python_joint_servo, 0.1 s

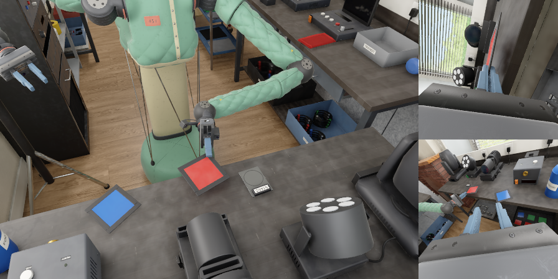R joints 43 120 -52 138 -6 12 -71, 533 -464 287, 76 53 -38, 54 -83 -10, 34. L joints 56 37 -83 119 -26 -67 0, 778 7 47, 97 -22 -7, -7 -2 -100, 3. Torso joints 674. Camera 1395 -175 788, -67 20 -72, 30 95 -2
right.servo_j([0.754, 2.103, -0.904, 2.401, -0.097, 0.209, -1.239])
right.gripper.move(0.034)
left.servo_j([0.979, 0.652, -1.441, 2.075, -0.449, -1.163, -0.009])
left.gripper.move(0.003)
torso.move(0.674)

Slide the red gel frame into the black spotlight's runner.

left.servo_j([1.048, 0.672, -1.415, 2.071, -0.208, -1.053, -0.043])
left.gripper.move(0.000)
